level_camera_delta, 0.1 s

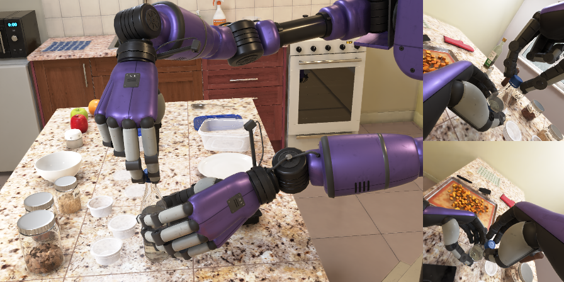R -162 495 973, 1 100 1, -8 1 -100, 28, tips 27 54 217, 42 107 219, 11 109 219, -17 74 98, -39 74 89. L -157 614 970, -85 38 37, 40 0 92, 58, tips 26 -40 217, 37 -124 219, 7 -124 219, -22 -119 213, -48 -123 191. Camera 740, -2 41 91, 100 4 0

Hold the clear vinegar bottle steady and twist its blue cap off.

R499501500500512500519t500490500i500510500m500509500r500498506l500498506 L500504499500500499485t497469492i499517496m500508498r500503499l500499500
